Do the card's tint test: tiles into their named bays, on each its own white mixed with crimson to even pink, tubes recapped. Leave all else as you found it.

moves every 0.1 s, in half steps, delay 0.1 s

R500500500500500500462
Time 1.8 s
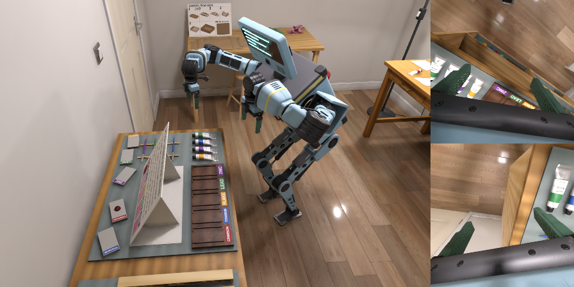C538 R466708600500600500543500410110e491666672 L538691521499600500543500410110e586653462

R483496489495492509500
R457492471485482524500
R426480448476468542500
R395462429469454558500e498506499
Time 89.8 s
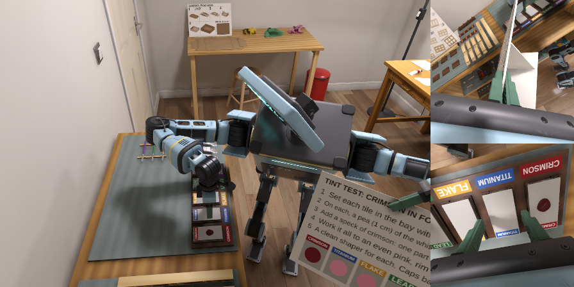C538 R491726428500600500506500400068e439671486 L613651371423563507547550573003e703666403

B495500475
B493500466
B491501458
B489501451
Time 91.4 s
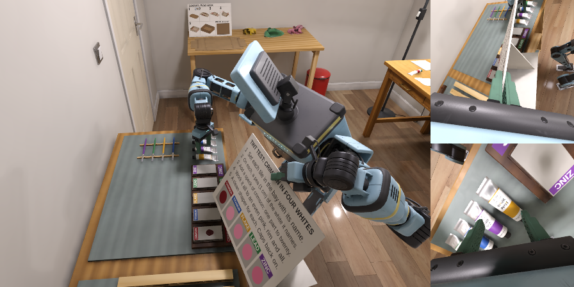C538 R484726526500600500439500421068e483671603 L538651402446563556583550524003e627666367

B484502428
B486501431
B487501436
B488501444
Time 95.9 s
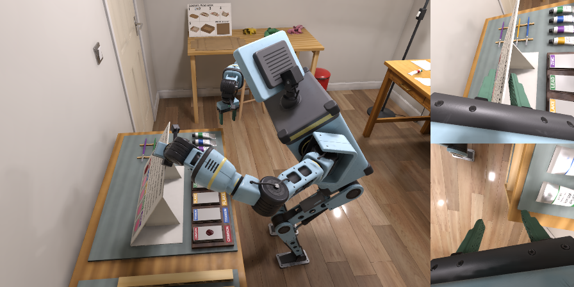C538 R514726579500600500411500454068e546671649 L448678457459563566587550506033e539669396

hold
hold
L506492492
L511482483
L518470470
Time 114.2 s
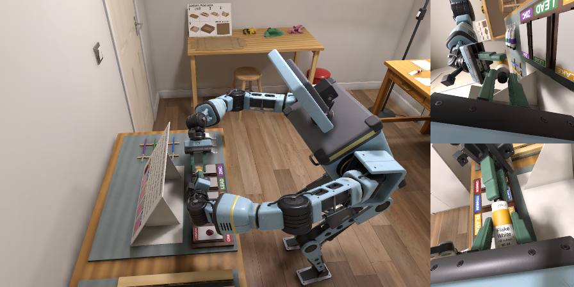C538 R480708462505562421400500494034e524684567 L481703455494520598459589480023e557676384

L500500500497510548500e504502496
L500500500495520596500
L500500500495524614500
L500502500493524616500
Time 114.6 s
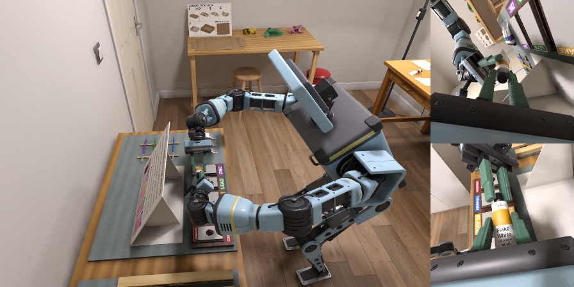C538 R480708462505562421400500494034e524684567 L481703455494520598422560483023e557677384

L500500500493522614500e503518492
L500498500493524614500
L500500500493524614500
L500500500495524616500
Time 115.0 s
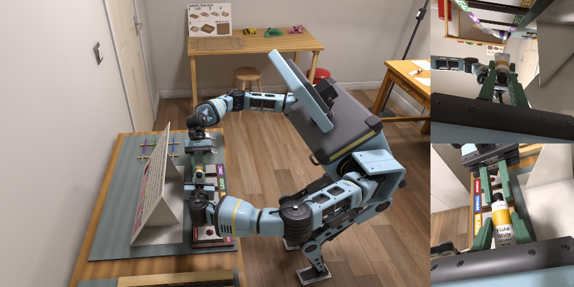C538 R480708462505562421400500494034e524684567 L481703455494520598402479499023e558682382

L500500500495524616500e500520498
L500500500493524614500
L500498500493524614500
L500500500493524614500
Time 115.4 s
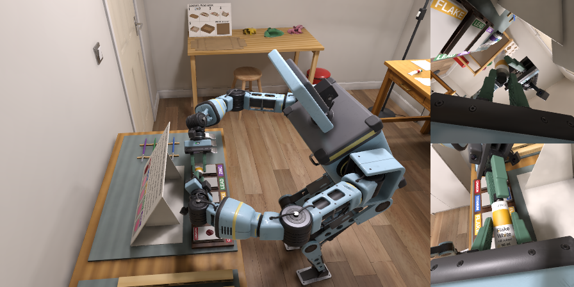C538 R480708462505562421400500494034e524684567 L481703455494520598454413515023e558687382

L500500500495524616500
L502500502495524614500
L500500502493524614500e502518502
L500500500493524614500
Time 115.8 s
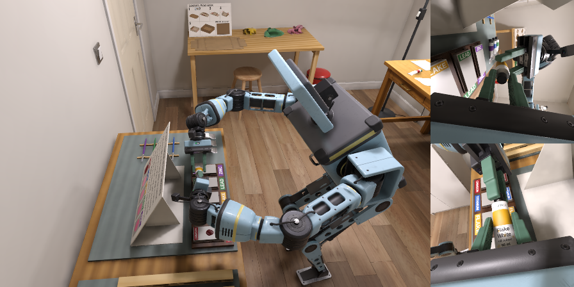C538 R480708462505562421400500494034e524684567 L481703455494520598539410521023e559693382

L500500500493524616500
L500502500495524616500
L500498500495524616500e500516504
L500500500494522608500
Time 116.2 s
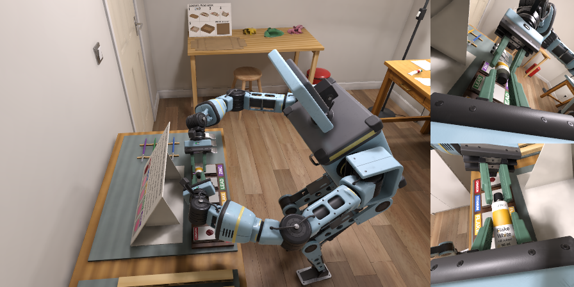C538 R480708462505562421400500494034e524684567 L481704455494520598596474511023e559697383

L500500500494514568500
L500502500497506522497
hold
L500498500500500500497
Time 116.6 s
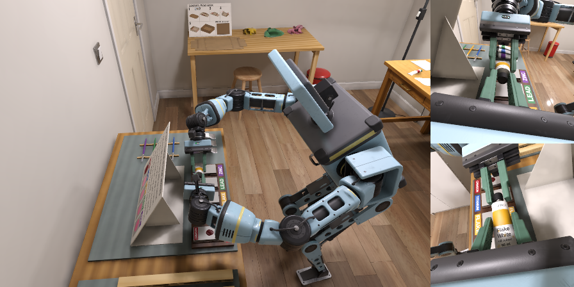C538 R480708462505562421400500494034e524684567 L481704455494520598599514503020e559699383

hold
L500498500500500500497
hold
L500500500501498492497
L500500500503490452500
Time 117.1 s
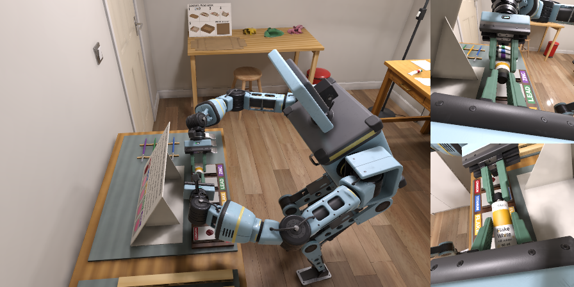C538 R480708462505561421400500494034e524684567 L481703455494521598599515503017e559699383

L500500500506480408500
L500500500507476388500
L500500500507476386500
L500500500507476384500e501474494
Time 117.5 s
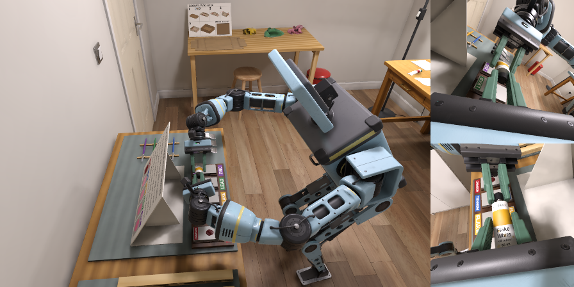C538 R480708462505562421400500494034e524684567 L481704455494520598590459514017e559696383

L500500500507476386500
L500498500507476386500
L500500500507476386500
L500500500505476384500
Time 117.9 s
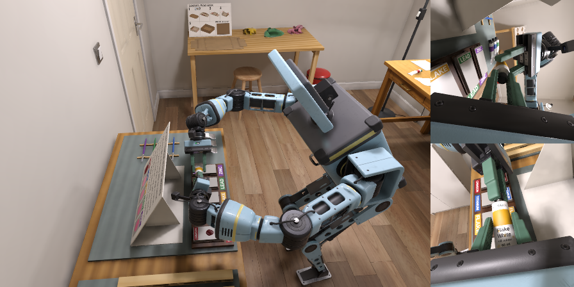C538 R480708462505562421400500494034e524684567 L481703455494520598525405521017e559692382

L500500500505476384500
L500500500507474384500e502472496
L500500500507474384500
L500500500507476386500
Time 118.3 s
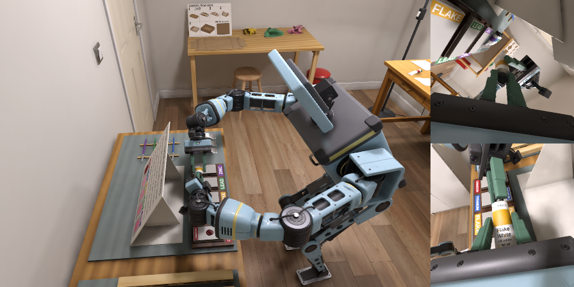C538 R480708462505562421400500494034e524684567 L481703455494520598440421512017e559687381

L500500500507476386500
L500500500505476386500
L500500500505476386500
L500500500507476386500e495476507
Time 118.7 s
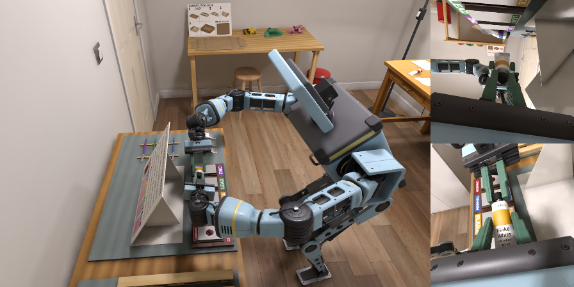C538 R480708462505562421400500494034e524684567 L481703455494520598400505493017e558681382

L500500498507476386500
L500500498507476384500
L500500498506478394500
L501498490504486434500
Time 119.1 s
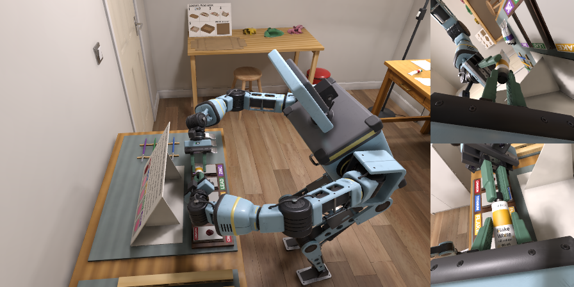C538 R480708462505562421400500494034e524684567 L481703455494520598434572481017e558677383

L502496480
L501496474e505492494
L501496476500500500500
L501496488
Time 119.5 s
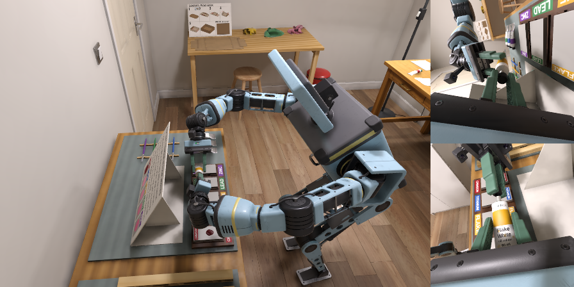C538 R480708462505562421400500494034e524684567 L481703451494520598459589479017e558675383

L500500496
hold
L500500500
L502500498498502502500
L507506493492506513500
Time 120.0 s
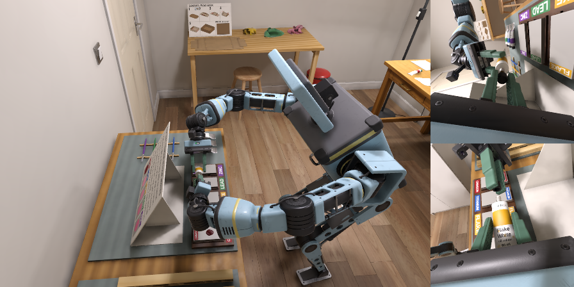C538 R480708462505562421400500494034e524684567 L481702449494520598459589479017e558674382

R500500500500500502500 L512510485483512528500
R502500498501496512500 L519518474472518547500
R502502496503490527500 L526522467465524560500
R505504493503484541500 L526524463462528564500
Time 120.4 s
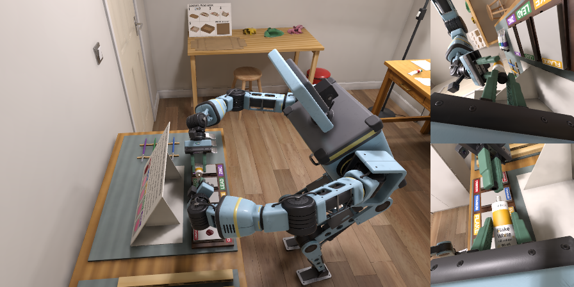C538 R480708462504562422400496493034e524684567 L483705446497531595440575473017e560672381

R505504491504480553500 L527522461460532564500
R505504491508478557500 L527524461461538560500
R505504491509478559500 L527522461461544556500e517468490
R505504491510478557500 L527524461462546552500e517464494
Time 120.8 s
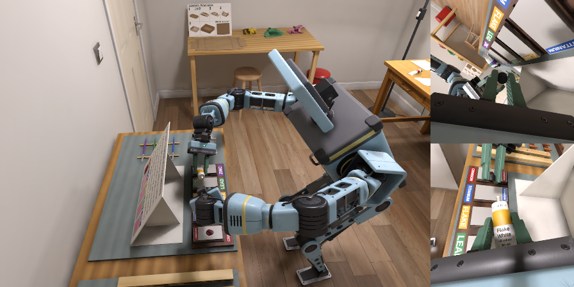C538 R481709460491564424410462478034e524683569 L489710438497556583407530477017e565665375

R505504491514476556500 L527522461462550552500e520476486
R507504491516476556500e500476500 L527522459462554548500e520490480
R507504491518476556500 L527520457463556544500
R505504493520478555500 L527520459463560538500
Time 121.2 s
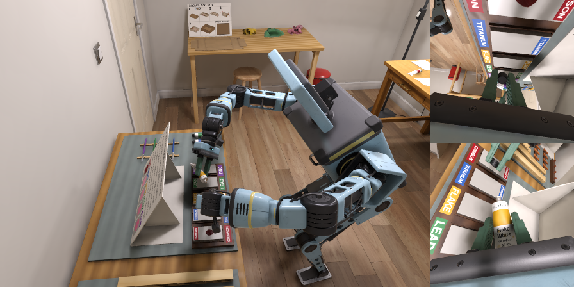C538 R482710458476565428440432459034e524679570 L495715429499577564401489511017e569661372

R505506491522478553500 L527520459464562534500e509494491
R505504491524478553500 L527520459464564530500e514498487
R507504491526478553500 L527520457463566528500
R507504493526478551500 L527518459463568522500
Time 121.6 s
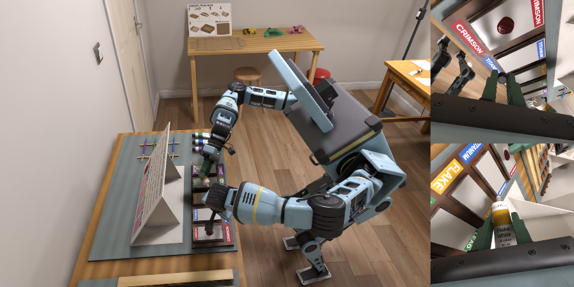C538 R483712456462564433479424439034e524675568 L501719420500591541423474558017e572659370

R507504493531478550500 L527518459464570514500e505502494
R505504493533480548500 L525518457467570510500e505506493
R505506491533482546500 L523520458469566509500
R507510493526484537500e499480476 L518526470475550507500
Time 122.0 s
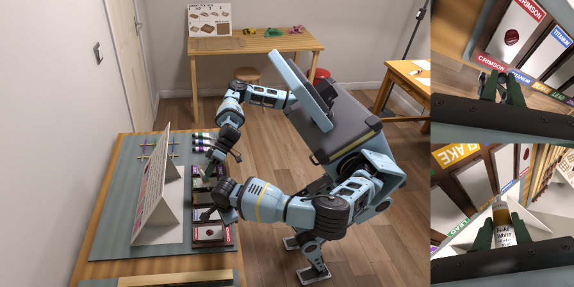C538 R485712455448561440518439423034e524670564 L506723411502599514467487594017e574658368

R504514496519488526500 L512532483483532504500
R500518498511494513500 L507536493
R500518498504498504500 L500530498498504500500
L500516500
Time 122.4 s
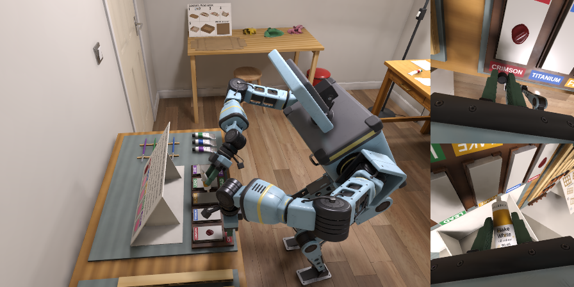C538 R486715454441558444536458417034e524668560 L509730406500600500494500600017e574659368

hold
hold
hold
L498508498
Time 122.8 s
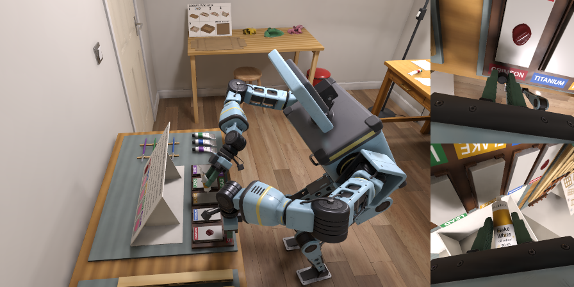C538 R486717454441558444536458417034e524669560 L509732406500600500494500600017e574660367

L496516496500498500500
L496516496
L498512498
hold
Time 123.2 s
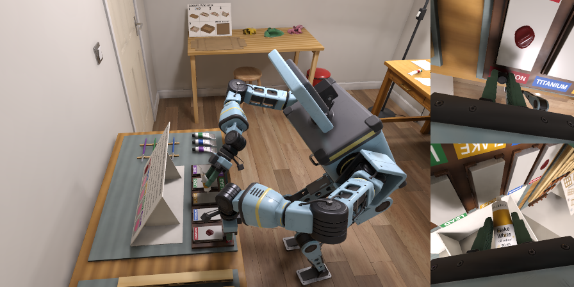C538 R486717453441558444536458417034e524669560 L509734405500600500493500600017e573661367

L500502500500500500509
hold
hold
hold
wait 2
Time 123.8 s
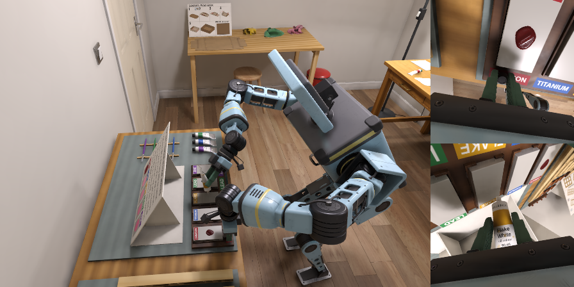C538 R486717454441558444536458417034e524669560 L509735405500600500493500600017e573662367

hold
hold
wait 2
L500484500
L500464502502496502520
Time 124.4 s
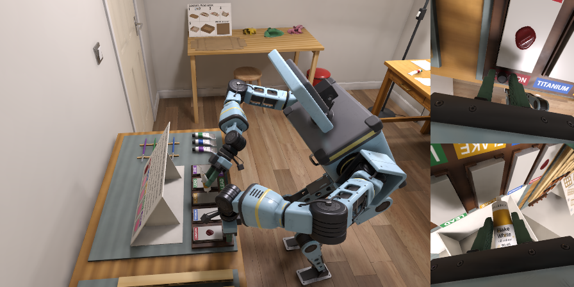C538 R486717454441558444536458417034e524669560 L509735405500600500493500600026e574661367

L494454513508482503500
L489458525514464504500
R500502500 L482470538520446504500
L478482548526432505500e500494502
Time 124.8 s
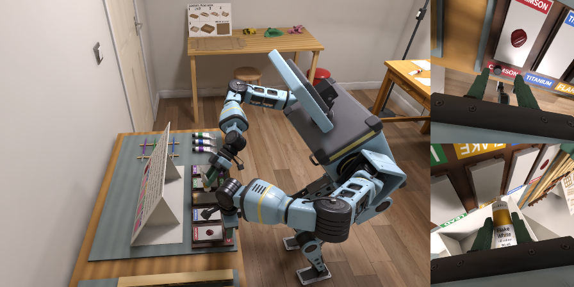C538 R486717454441558444536458417034e524669560 L508727408498600505479494598046e575659367

R500502500 L478488552530428501500e502496500
R500502500 L478486552532428498500e500500500
L478486552535428494500e500504498
R500502500 L478486552535428492500e502500498
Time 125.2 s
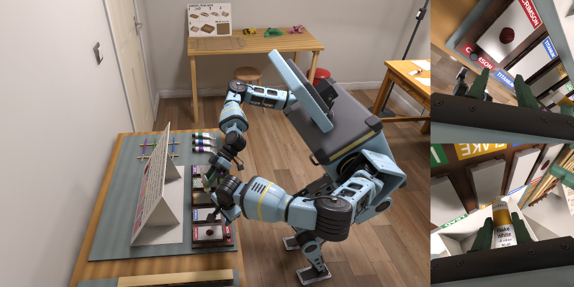C538 R486717454441558444536458417034e523669559 L503723419489597524434475571046e575658367

R500504500 L478486550538430488500e500500500
R500504500 L478484550540432484500
R500502500 L478484550540434482500
R500502500 L478484552543436479500
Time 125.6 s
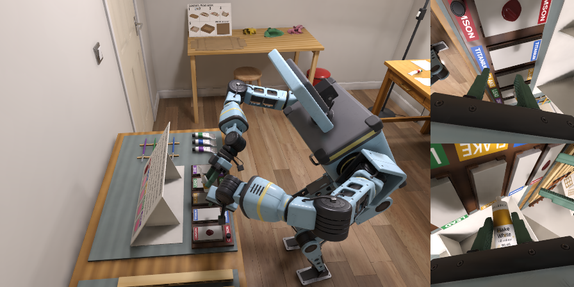C538 R485718454441558444536458417034e523670559 L498720430480588542407470519046e575658368

R500502500 L478484552543440475500
L478488548543444475500
L479498544535456480500
L482510538524470487500
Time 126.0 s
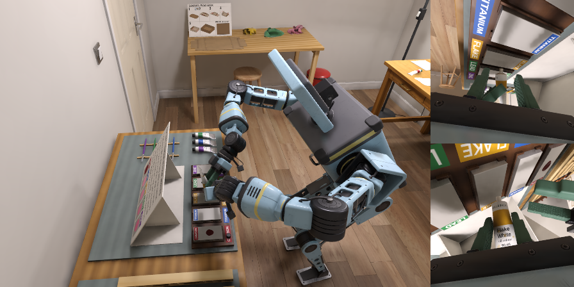C538 R485718454441558444536458417034e523670559 L493717441471576558406489468046e573660369

L486516531513486493500
L492516519
L495510509500500500500
R502500500
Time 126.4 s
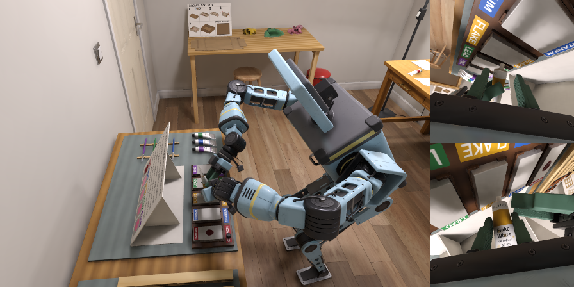C538 R485718454441558444536458417034e523670559 L490719448468571562411500455046e570662371

hold
hold
R498504502 L500506502500500502500
R496508504 L500514504
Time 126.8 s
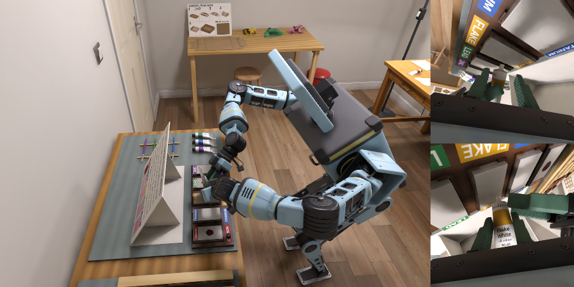C538 R486718454441558444536458417034e523670559 L490720448468572562411500455046e569662372

R496510504 L499522510500502502500
R498510502 L494524513
L492524515
L492520515
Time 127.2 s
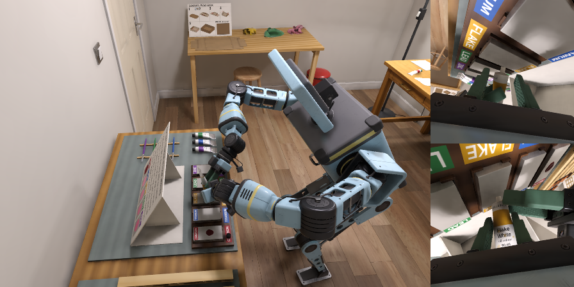C538 R485721454441558444536458417034e523671560 L489724450468571562411498455046e568664373

L494514513
L495510509
L497506506
hold
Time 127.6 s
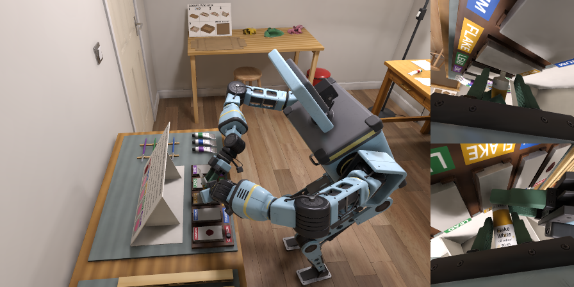C538 R485721454441558444536458417034e523672560 L488727453468571562411498455046e565666375

hold
L500500500500500502497
hold
L500500498500500500497
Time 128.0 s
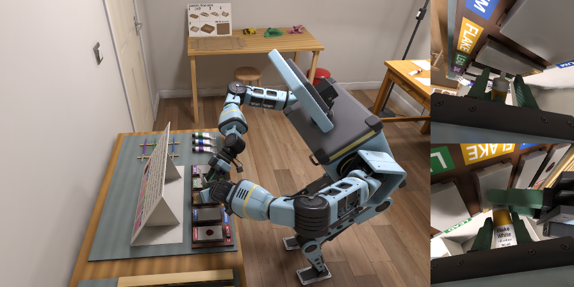C538 R485721454441558444536458417034e523672560 L487728453467571562411498455043e565666375

hold
L500500500500500500497
hold
L500500500500500500497
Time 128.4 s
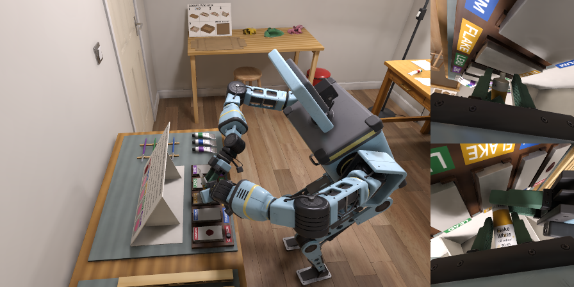C538 R485721454441558444536458417034e523672560 L487728453467571562411498455037e565666375

hold
L500500500500500500497
hold
L500500500500500500497
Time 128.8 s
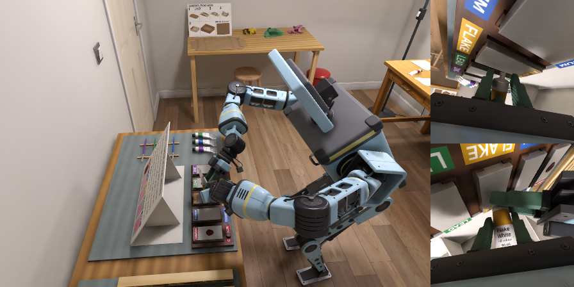C538 R485721454441558444536458417034e523672560 L487728453467571562411498455031e565666375

hold
L500500500500500500497
hold
hold
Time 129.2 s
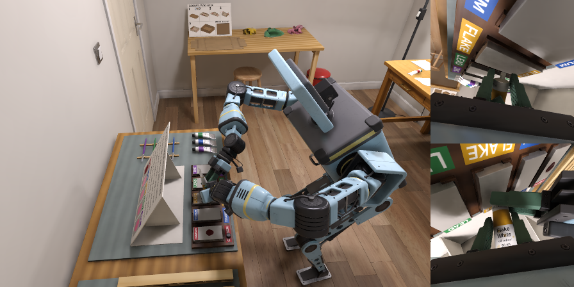C538 R485721454441558444536458417034e523672560 L487728453467571562411498455028e565666375

hold
hold
hold
hold
